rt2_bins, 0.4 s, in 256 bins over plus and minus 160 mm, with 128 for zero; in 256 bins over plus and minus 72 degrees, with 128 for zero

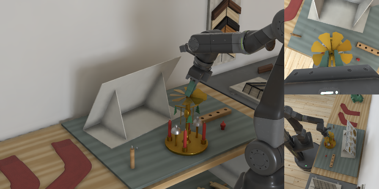R 399 -169 1063, 34 -1 -94, -3 -100 0, 16. Camera -128 1289 1806, 40 -80 -44, -90 -44 -1

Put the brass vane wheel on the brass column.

0 128 128 121 128 128 128 254
